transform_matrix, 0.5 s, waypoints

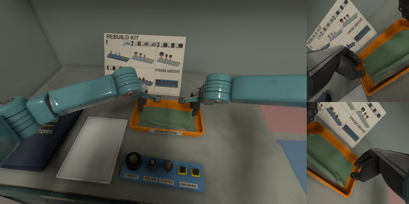R 573 -104 104, 0 0 -100, 100 0 0, 25, tips 15 27 125, 21 66 126, 4 67 125. L 572 106 103, 0 0 -100, -100 -1 0, 25, tips 15 -26 124, 21 -66 125, 4 -67 125. Base. Head 7 45. Camera 159 10 540, 71 9 -70, 12 -99 0
right matrix: -0.003 1.000 0.000 0.573 1.000 0.003 0.004 -0.104 0.004 0.000 -1.000 0.104; gripper: 0.025; thumb: 0.015 0.027 0.125; index: 0.021 0.066 0.126; middle: 0.004 0.067 0.125
left matrix: 0.008 -1.000 0.003 0.572 -1.000 -0.008 0.004 0.106 -0.004 -0.003 -1.000 0.103; gripper: 0.025; thumb: 0.015 -0.026 0.124; index: 0.021 -0.066 0.125; middle: 0.004 -0.067 0.125
base: 0.000 0.000 0.000
head: 0.121 0.779

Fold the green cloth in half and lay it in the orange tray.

right matrix: -0.003 1.000 0.000 0.574 1.000 0.003 0.004 -0.104 0.004 0.000 -1.000 0.107; thumb: 0.015 0.026 0.125; index: 0.021 0.067 0.126; middle: 0.004 0.066 0.125
left matrix: 0.008 -1.000 0.003 0.573 -1.000 -0.008 0.004 0.106 -0.004 -0.003 -1.000 0.104; middle: 0.004 -0.068 0.125
head: 0.123 0.779
